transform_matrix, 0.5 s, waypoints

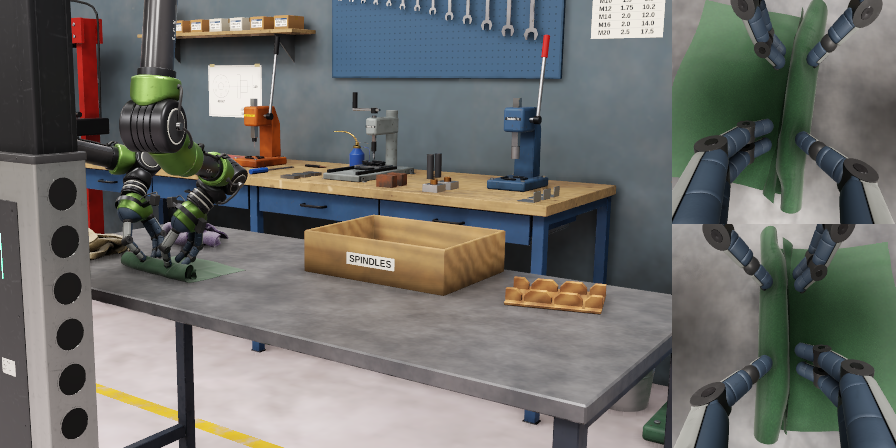R 228 -48 37, -2 42 -91, 100 1 -2, 25, tips 0 -21 146, 12 20 147, -12 20 147. L 234 53 37, -1 -42 -91, -100 -1 2, 24, tips 0 21 145, 12 -20 147, -12 -20 147. Base. Camera -1076 -1496 458, 79 59 -17, 60 -80 0
right matrix: 0.002 1.000 -0.022 0.228 0.905 0.007 0.425 -0.048 0.425 -0.021 -0.905 0.037; gripper: 0.025; thumb: 0.000 -0.021 0.146; index: 0.012 0.020 0.147; middle: -0.012 0.020 0.147
left matrix: 0.012 -1.000 -0.014 0.234 -0.908 -0.005 -0.419 0.053 0.419 0.018 -0.908 0.037; gripper: 0.024; thumb: 0.000 0.021 0.145; index: 0.012 -0.020 0.147; middle: -0.012 -0.020 0.147
base: 0.000 0.000 0.000

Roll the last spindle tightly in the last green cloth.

right matrix: 0.017 0.992 0.128 0.227 0.907 -0.069 0.415 -0.048 0.420 0.109 -0.901 0.039; gripper: 0.024; thumb: 0.000 -0.021 0.145; index: 0.012 0.021 0.147
left matrix: -0.111 -0.991 0.071 0.234 -0.902 0.070 -0.427 0.052 0.418 -0.111 -0.901 0.040; thumb: 0.000 0.021 0.146
